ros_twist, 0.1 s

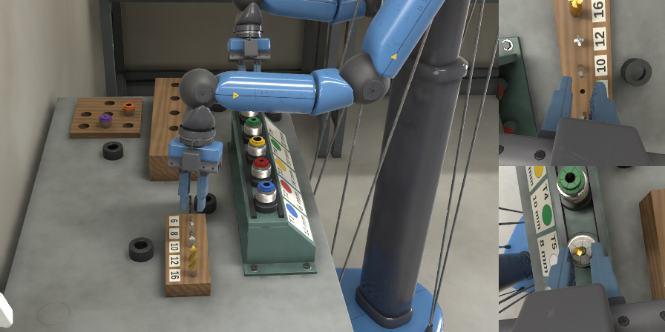R 281 -152 183, 21 46 -86, 91 -41 0, 22. L 561 117 132, 16 20 -97, 77 -64 0, 23. Base. Camera 1051 1127 947, -44 -72 -54, -87 50 4

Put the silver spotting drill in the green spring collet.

right_twist: {linear: {x: -0.001, y: -0.005, z: 0.103}, angular: {x: 0.00, y: 0.00, z: 0.00}}
right_gripper: {position: 0.022}
left_twist: {linear: {x: -0.002, y: 0.007, z: -0.001}, angular: {x: 0.00, y: 0.00, z: -0.39}}
left_gripper: {position: 0.023}
cmd_vel: {linear: {x: 0.000, y: 0.000}, angular: {z: 0.00}}
